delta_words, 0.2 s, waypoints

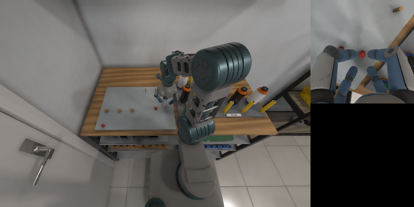R 65 619 450, 0 100 0, 97 0 -26, 40, tips 0 -30 157, 30 0 157, 0 30 158, -29 0 157. Base. Head 2 55. Camera 686, 0 82 57, 100 0 0

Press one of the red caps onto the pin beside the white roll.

R down 24 away 1 close 8t500504501i497500500m500495500r503500500 B500500500
